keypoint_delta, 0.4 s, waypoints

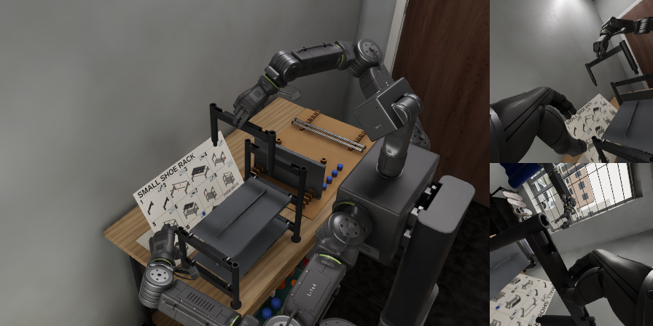R -5 888 1166, -43 89 13, -57 -15 -81, 15, tips 15 26 104, 18 53 105, 4 54 105, -8 34 56, -18 33 50. L -169 1009 822, 20 75 63, 26 58 -77, 41, tips 9 -5 104, 18 -59 105, 3 -59 105, -8 -34 56, -18 -33 50. Base. Camera 1407, 0 67 74, 100 0 0

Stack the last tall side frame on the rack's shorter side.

R430534354489497489506501513t501520492i499490497m500491496r500500500l501500499 L500500500501502497499497504t500499500i500500499m500499500r499500500l500500500 B500500500
